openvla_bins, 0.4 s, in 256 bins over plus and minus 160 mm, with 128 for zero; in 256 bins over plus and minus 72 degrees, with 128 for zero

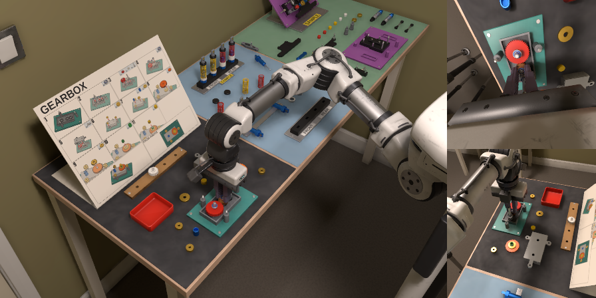R -1 118 1167, 0 71 70, -79 -43 44, 14. Camera 952, 0 -71 -70

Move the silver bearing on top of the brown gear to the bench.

128 127 127 128 128 128 20
